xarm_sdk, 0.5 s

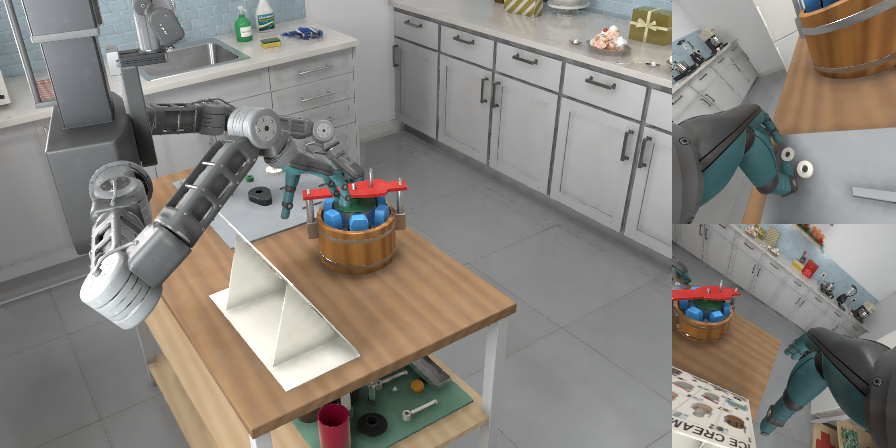R 401 -400 394, 0 0 -100, 98 17 0, 96, tips 15 -12 123, 21 106 124, 4 106 125, -13 107 122. L 678 271 15, -7 -7 -99, -69 72 0, 20, tips 17 -23 107, 17 -71 108, 6 -44 75, -10 -41 66. Base. Camera 140 -1526 1035, 23 83 -51, 95 -29 -6
right.set_servo_cartesian([400.8, -399.9, 394.0, -179.9, 0.0, 100.0])
right.set_gripper_position(850)
right.move_thumb(15.0, -12.0, 123.1)
right.move_index(21.1, 105.7, 124.2)
right.move_middle(4.0, 106.3, 125.3)
right.move_ring(-12.5, 106.7, 121.6)
left.set_servo_cartesian([678.0, 271.4, 15.3, 179.9, -5.8, -136.4])
left.set_gripper_position(173)
left.move_thumb(16.7, -22.9, 106.6)
left.move_index(16.7, -70.9, 107.8)
left.move_middle(6.4, -43.9, 74.6)
left.move_ring(-10.4, -40.6, 65.8)
base.move(0.0, 0.0, 0.0)

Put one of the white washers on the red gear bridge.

right.set_servo_cartesian([400.7, -399.9, 394.0, -179.9, 0.0, 100.0])
left.set_servo_cartesian([677.8, 269.8, 2.7, 179.9, -5.8, -136.4])
left.set_gripper_position(174)
left.move_thumb(16.4, -22.3, 106.3)
left.move_index(16.4, -71.0, 107.8)
left.move_middle(6.4, -43.9, 74.7)
left.move_ring(-10.3, -40.6, 65.9)
